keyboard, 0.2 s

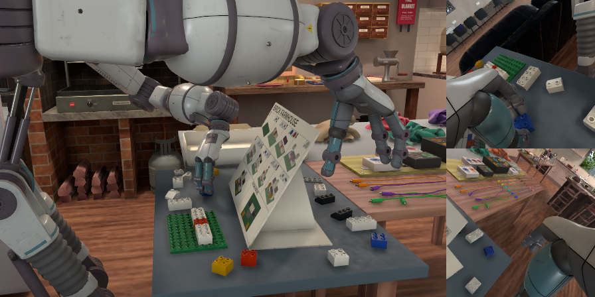R 245 211 684, 1 100 0, 91 -1 41, 119, tips 21 -14 152, 30 130 154, 6 130 155. L -53 416 1122, 0 100 0, 21 0 98, 26, tips 21 -36 153, 33 -82 154, 8 -82 154. Base. Camera 1224, 0 26 97, 100 2 0

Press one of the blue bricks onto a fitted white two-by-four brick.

L> r18 s4 x14
